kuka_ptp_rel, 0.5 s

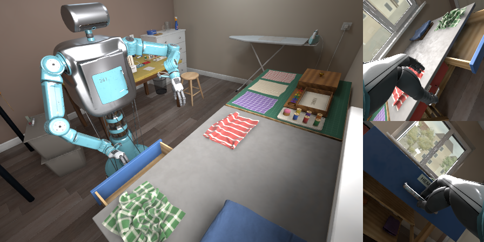R joints 31 31 -100 71 -66 -75 139, 432 -200 677, 70 1 -71, 71 0 70, 0, tips 15 39 123, 21 52 125, 2 51 124. L joints 70 58 -75 116 52 -57 38, 501 204 949, 3 -2 -100, -90 43 -4, 81, tips 15 1 124, 21 -94 125, 4 -95 125. Torso joints 323. Base. Camera 1138 -483 1461, -55 60 -58, 77 63 -7

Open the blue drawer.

R: PTP_REL {A1 -0.86, A2 0.39, A3 -0.06, A4 0.98, A5 -0.51, A6 -0.95, A7 -0.39}
L: GRIP(80.9)
